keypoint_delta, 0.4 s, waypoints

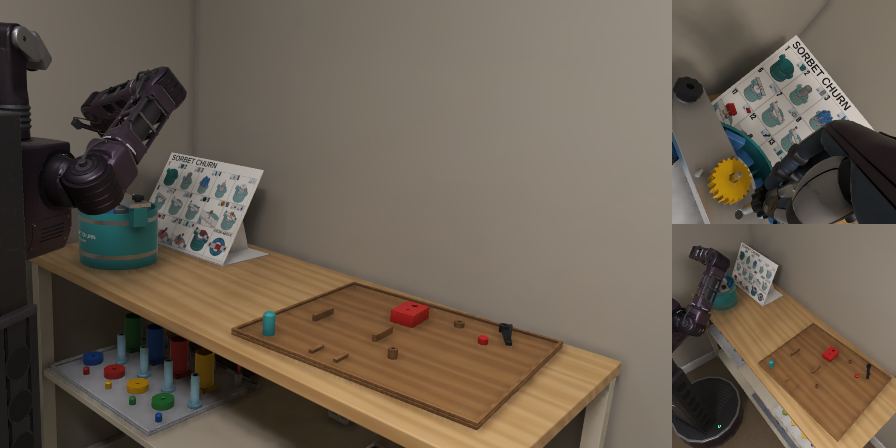R -558 289 1728, 3 100 3, 37 -4 93, 4, tips 12 30 104, 20 45 105, 5 48 106, -9 36 47, -18 35 43. Base. Camera 547, 2 22 97, 100 -7 0

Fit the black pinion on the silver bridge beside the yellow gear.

R496512500504500505504500495t500512495i499497499m500492496r501499500l500500500 B500500500
